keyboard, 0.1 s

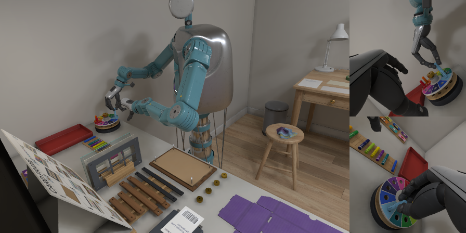R -408 557 1242, -5 100 1, -82 -3 -58, 3, tips 15 36 125, 24 55 125, 7 55 125. L -322 524 1106, -54 76 36, 63 65 -43, 54, tips 15 1 124, 15 -94 125, 6 -43 74. Base. Camera 1496, -3 46 89, 100 8 0

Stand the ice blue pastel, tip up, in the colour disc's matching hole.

R> x3
